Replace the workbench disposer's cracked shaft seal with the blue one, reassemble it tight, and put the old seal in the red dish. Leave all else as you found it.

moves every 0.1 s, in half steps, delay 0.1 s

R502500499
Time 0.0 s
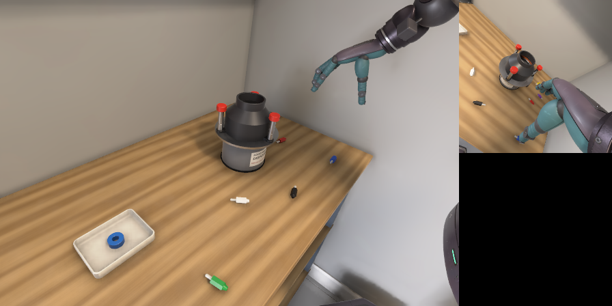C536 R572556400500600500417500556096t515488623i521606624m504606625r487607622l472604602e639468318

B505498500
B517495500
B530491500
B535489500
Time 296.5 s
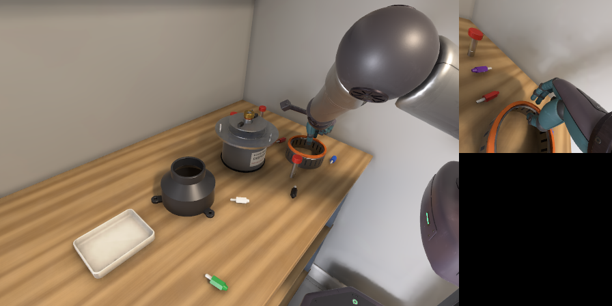C536 R578609431511597521545476586024t515528623i523568625m506567624r490540566l479539559e545516324

Rt499492502i501502501m500504502r500500501l500500501
Rt499491502
Rt499486503
Rt500500502i500497501m500496501
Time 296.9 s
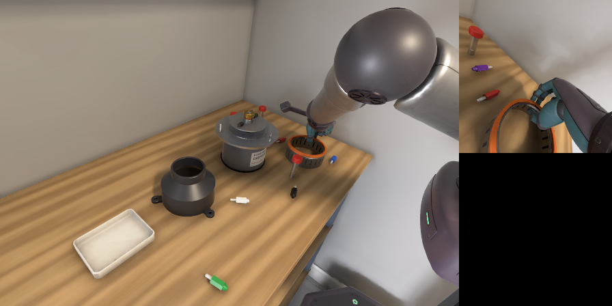C536 R579610430511597521545476586020t515531623i523566625m506565625r490540565l479539559e545517324

Rm500495500
Rt500507500i500496500m500495500
Rt500507500i500494500m500494500
Rt500507500i500494500
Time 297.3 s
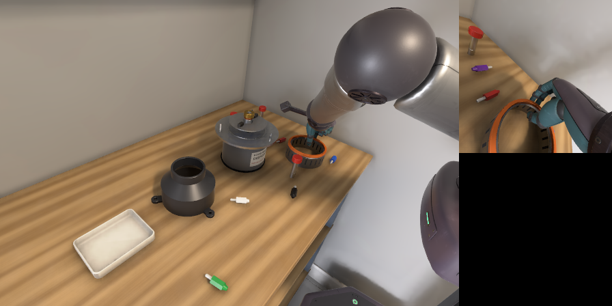C536 R579610430511597521545476586017t515530625i524563626m506562625r490540566l479539560e545517324

Rt500505500m500495500
Rt500506499i500494499m500499499
Rt500506499i500500499
Rt500508498i499496499m500496498
Rt502521491i498489496m499488495r500500498l500500498
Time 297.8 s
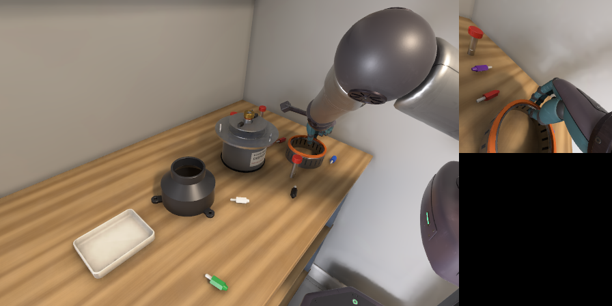C536 R579610430511597521545476586006t515537625i524558625m506559625r490540566l479539560e545517324

Rt504533483i496482493m499482491r500500497
Rt505536480i496480491m499481490l501500497
Rr500500497
Rt504532482r500500497l501501498
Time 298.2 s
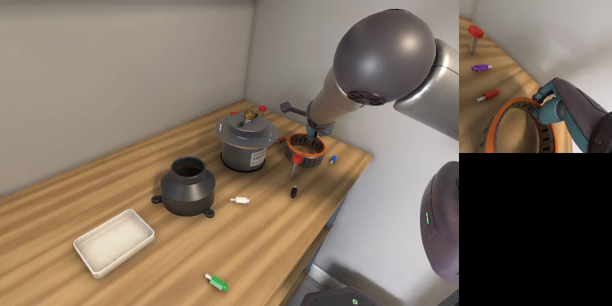C536 R579610430511597522545476586000t516542623i521555625m506554624r490540563l479539557e545517324

Ri499482491m500486493l501500498
Ri500481491m500487493r500500497l500500498
hold
Rt502531482i495483492r500501497l500500498
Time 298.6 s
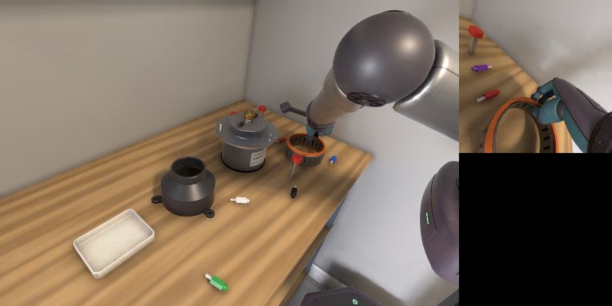C536 R579610430511597522545476586000t517543623i522555625m506554624r490540560l479540555e545517324

Rt501531483i500481491l500501498
hold
R502496499t499530483r500501498l500501498
Ri497482492
